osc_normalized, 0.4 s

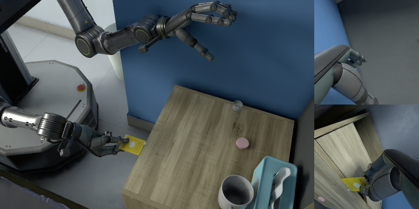R 603 -146 -8, 86 51 -3, 1 -6 -100, 0, tips 19 43 148, 28 60 149, 8 60 149, -12 49 70, -26 48 64. L 816 65 350, 97 -16 -20, -21 0 -98, 114, tips 18 13 147, 25 -124 148, 5 -125 149, -15 -125 145, -33 -123 122. Camera 898 -552 842, -24 56 -79, 92 38 0

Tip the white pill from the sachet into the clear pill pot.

[-0.013, 0.006, 0.000, 0.000, 0.000, 0.000, 1.00, 0.000, 0.000, 0.000, 0.000, 0.000, 0.000, 0.000, 0.000, 0.000, 0.000, 0.000, 0.000, 0.000, 0.000, 0.000, 0.000, 0.000, 0.000, 0.000, 0.000, 0.000, -1.00, 0.000, 0.000, 0.000, 0.000, 0.000, 0.000, 0.000, 0.000, 0.000, 0.000, 0.000, 0.000, 0.000, 0.000, 0.000]
